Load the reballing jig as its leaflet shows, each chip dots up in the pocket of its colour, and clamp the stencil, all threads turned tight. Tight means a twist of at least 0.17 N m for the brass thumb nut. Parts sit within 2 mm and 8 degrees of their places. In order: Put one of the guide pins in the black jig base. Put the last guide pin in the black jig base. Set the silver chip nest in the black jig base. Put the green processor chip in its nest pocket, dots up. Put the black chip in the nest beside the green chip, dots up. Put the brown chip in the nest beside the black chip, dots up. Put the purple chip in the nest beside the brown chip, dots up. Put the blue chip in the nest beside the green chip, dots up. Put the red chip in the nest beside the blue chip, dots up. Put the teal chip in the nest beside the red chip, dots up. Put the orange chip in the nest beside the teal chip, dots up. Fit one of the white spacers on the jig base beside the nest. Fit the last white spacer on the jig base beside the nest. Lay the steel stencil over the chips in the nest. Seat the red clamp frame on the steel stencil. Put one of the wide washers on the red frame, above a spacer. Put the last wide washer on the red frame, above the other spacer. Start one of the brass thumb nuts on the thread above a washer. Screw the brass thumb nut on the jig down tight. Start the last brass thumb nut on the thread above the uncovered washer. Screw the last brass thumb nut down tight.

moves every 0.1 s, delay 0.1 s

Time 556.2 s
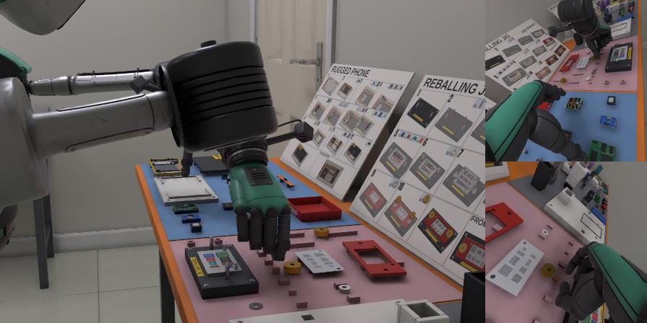C512 R508580445500600497520497402006t518532606i518561608m507544574r490540566l478540559e492515391 L482562517507596471422523558096t515512623i521394624m504394625r487393622l472396602e379527542

R500501500500502500500
hold
R500499500
R500501500
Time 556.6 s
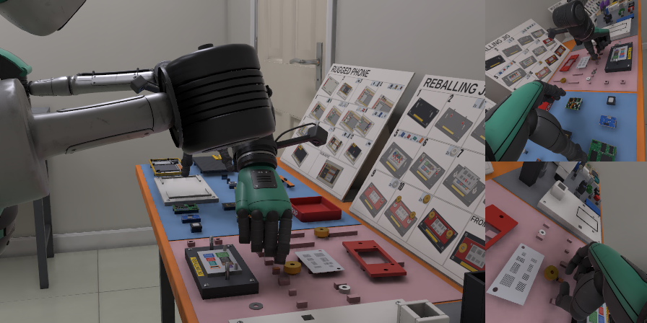C512 R509581445500600497516497401006t518532606i518561608m507544574r490540566l478540559e492516391 L482562517507596471422523558096t515512623i521394624m504394625r487393622l472396602e379527542

R500505499
R500509499
R500509499
R500506499
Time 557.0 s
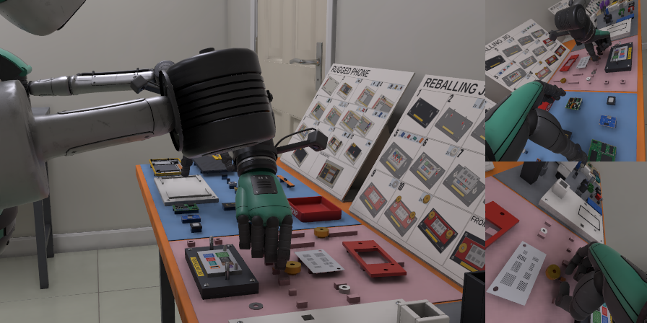C512 R509583445500600497516497401006t518532606i518561608m507544574r490540566l478540559e492517391 L482562517507596471422523558096t515512623i521394624m504394625r487393622l472396602e379527542

hold
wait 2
Rt500505500i501495500
hold
Ri501495500
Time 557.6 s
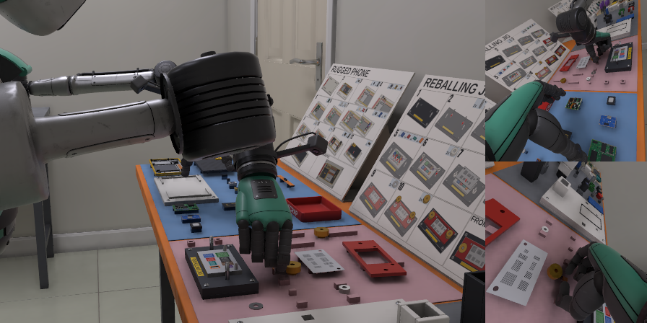C512 R509584445500600497516497401005t518533606i518561608m507544574r490540566l478540559e493518391 L482562517507596471422523558096t515512623i521394624m504394625r487393622l472396602e379527542

Ri501495500
Rt500501500i500495500
Rt500501500i500495499
Rt500499499i500499498
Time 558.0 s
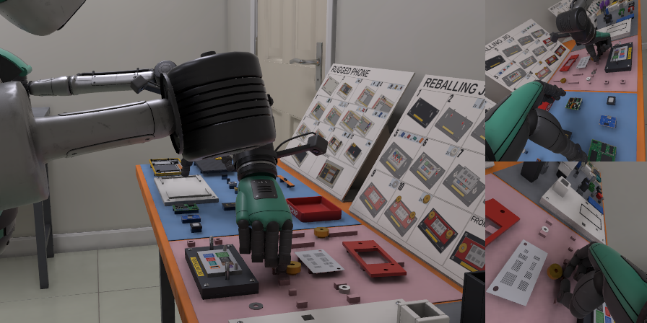C512 R509584445500600497516497401000t518537607i519554609m507544574r490540566l478540559e493518391 L482562517507596471422523558096t515512623i521394624m504394625r487393622l472396602e379527542

Rt500501498i500498498m500500497r500500498l501500498
Rt501503498i501497498r500500497
Rm500500497l501500497
Rt500503499m500500497r500501497
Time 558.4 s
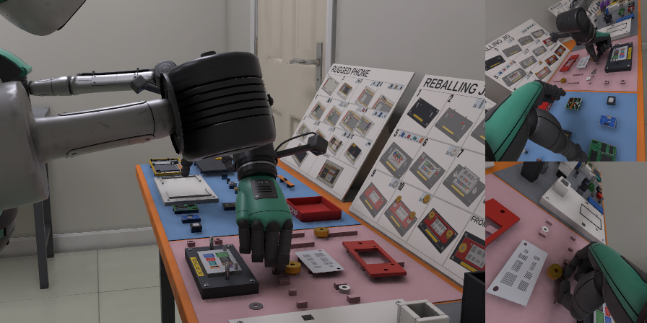C512 R509584445500600497516497401000t518536606i519553608m507544572r490540563l479540557e493518391 L482562517507596471422523558096t515512623i521394624m504394625r487393622l472396602e379527542

Ri500497499
Rm500500498l500501499
R500496500
R499489500
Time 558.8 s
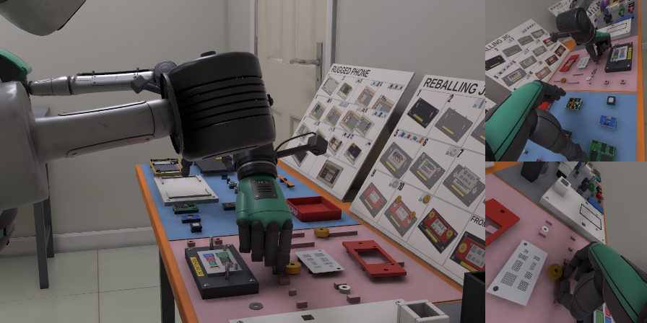C512 R509584445500600497516497401000t517536606i519553608m507544569r490541561l479540556e493518391 L482562517507596471422523558096t515512623i521394624m504394625r487393622l472396602e379527542

R499477500e497483499
R498465500e493468500
R489459497e491461497
R474462492e488456492 Le500501500
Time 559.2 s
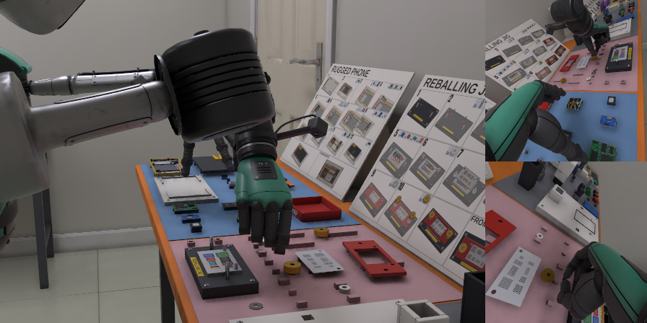C512 R509575445501600497516497401000t517536606i519553608m507544569r490541561l479541555e491510390 L482562517507596471422523558096t515512623i521394624m504394625r487393622l472396602e379527542

R462472488500499500500e479446493
R453490485e464438502
R458511486e461450510
R475530491500501501500e471475517
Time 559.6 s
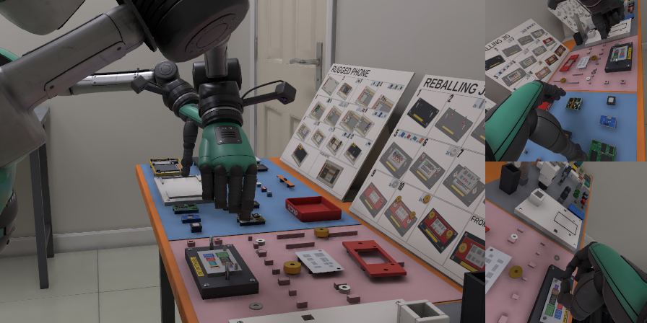C512 R494565440501600497517497402000t517536606i519553608m507544569r490541561l479541555e482488389 L482562517506596471422523558096t515512623i521394624m504394625r487393622l472396602e379527542

R490537496e485495519
R498531498e494503515
R499518499e498504509
R499507500
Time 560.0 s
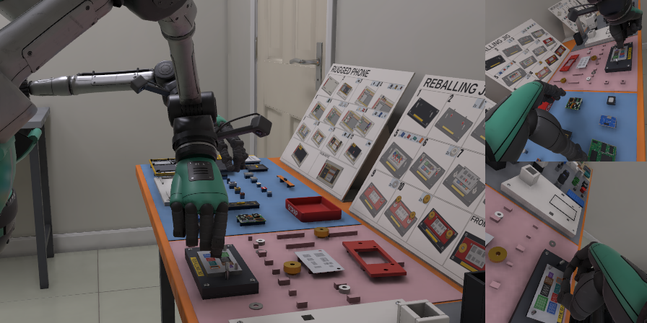C512 R487579438501600497516497401000t517536606i519553608m507544569r490541561l479541555e473483397 L482562517506596471422523558096t515512623i521394624m504394625r487393622l472396602e379527542

hold
hold
hold
R501501498
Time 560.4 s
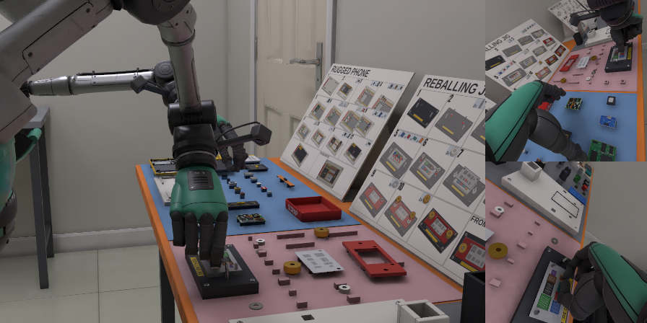C512 R487580438500600497517497401000t517536606i519553608m507544569r490541561l479541555e473483397 L482562517507596471422523558096t515512623i521394624m504394625r487393622l472396602e379527542

R502502496499500500500
R502502497
R501502499
R500502500
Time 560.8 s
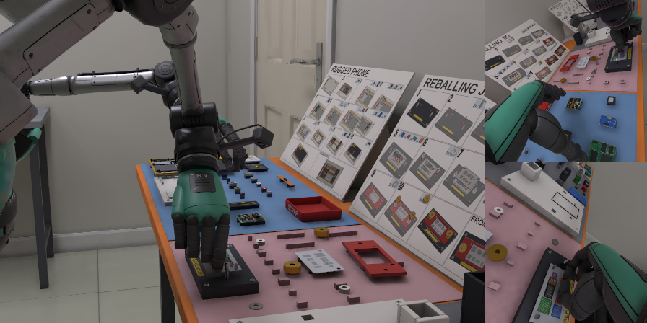C512 R488580437500600496517496401000t517536606i519553608m507544569r490541561l479541555e474483397 L482562517507596471422523558096t515512623i521394624m504394625r487393622l472396602e379527542

hold
hold
R500500499
hold
hold
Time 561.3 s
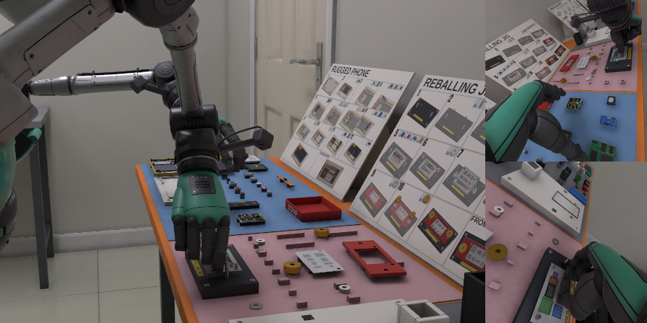C512 R488581437500600496517496401000t517536606i519553608m507544569r490541561l479541555e474484397 L482562517507596471422523558096t515512623i521394624m504394625r487393622l472396602e379527542

Rt500502499i500498499
Rt500501500i500499500
Rt500499500i500501500
Rt500498500i500502500
Rt500497500i500503500
